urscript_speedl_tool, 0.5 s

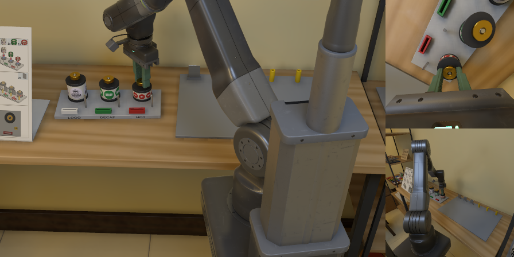R -136 907 1360, 0 100 0, -63 0 78, 28. Base. Camera 975, 1 62 78, 100 -1 0

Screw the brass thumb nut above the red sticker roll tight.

speedl(in_tool([0.001, 0.000, 0.000, 0.00, 0.01, 2.22]), a=5)
rq_move(255)
set_base([0.000, 0.000, 0.000])
